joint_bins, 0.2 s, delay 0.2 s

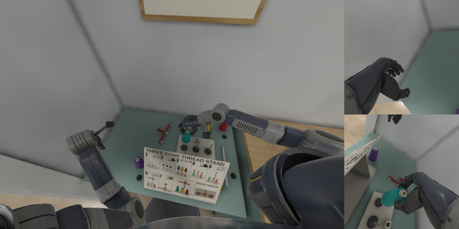R joints 68 69 -106 106 78 -47 -22, 420 -154 244, 0 0 -100, 50 86 0, 34, tips 15 21 124, 24 69 125, 7 70 125, -10 43 56, -22 42 51. L joints -57 14 75 118 -24 -84 12, 421 319 257, 0 0 -100, -76 -64 0, 50, tips 15 -15 124, 21 -79 126, 4 -79 125, -12 -80 122, -27 -82 109. Torso joints 718. Base. Camera 107 -13 823, 61 -10 -78, -16 -99 0

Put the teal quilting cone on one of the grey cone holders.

128 124 120 122 126 136 124 51 128 128 128 128 128 128 128 128 128 128 128 128 128 128 128 127 127 129 128 129 129 129 133 128 128 128 128 128 128 128 128 128 128 128 128 128 128 128 129 128 128 128
